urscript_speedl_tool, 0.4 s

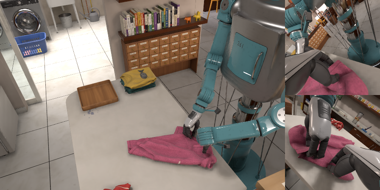R 196 884 778, 7 99 -14, -87 0 -49, 0, tips 16 43 122, 17 57 125, 4 52 122. L 235 882 692, 0 100 -3, -12 -3 -99, 22, tips 16 -31 122, 21 -66 124, 4 -69 124. Base. Camera 899, -4 61 79, 100 7 0

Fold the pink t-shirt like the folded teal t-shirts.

speedl(in_tool([0.000, 0.000, 0.000, 0.00, 0.00, 0.00]), a=5) # right
rq_move(255) # right
set_thumb([0.000, 0.000, 0.000]) # right
set_index([0.000, 0.000, 0.000]) # right
set_middle([0.000, 0.000, 0.000]) # right
speedl(in_tool([0.000, 0.008, 0.003, 0.00, 0.00, 0.00]), a=5) # left
rq_move(255) # left
set_thumb([0.003, -0.030, -0.010]) # left
set_index([-0.002, 0.026, -0.006]) # left
set_middle([0.000, 0.020, -0.002]) # left
set_base([0.000, 0.000, 0.000])
